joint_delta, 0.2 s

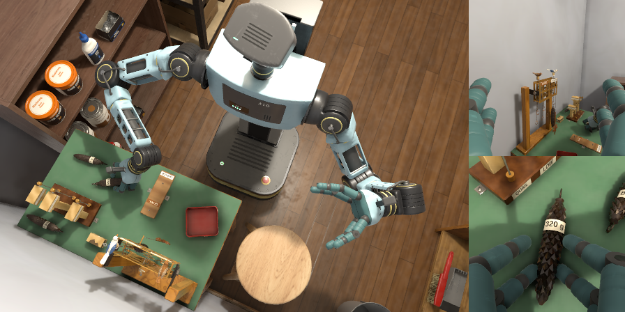R joints 35 65 -50 126 -153 100 9, 461 -360 28, 40 -50 -77, -78 -63 0, 32, tips 18 -24 131, 19 24 131, -19 16 130, -19 -16 131. L joints 24 35 40 126 -68 76 -105, 389 276 437, 55 -82 18, -83 -55 0, 112, tips 19 66 131, 19 -66 131, -19 -66 131, -19 66 131. Torso joints 568. Base. Camera 555 115 1237, -26 -11 -96, -37 93 0

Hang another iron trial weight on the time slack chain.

R496499495526498507502501t500500500i500500500m500483492r500515494 B500500500
